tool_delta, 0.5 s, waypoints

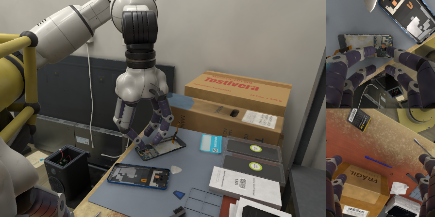R -151 300 94, 0 100 0, -10 0 99, 202, tips 29 -117 235, 29 116 235, -29 116 235, -29 -116 235. L -57 409 630, 1 100 0, -86 1 -50, 27, tips 29 26 234, 29 -27 235, -29 -25 234, -29 25 234. Camera 1204, 0 44 90, 100 -1 0

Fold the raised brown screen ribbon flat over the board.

L499454418500499500499t500500500i500501500m500500500r500500500
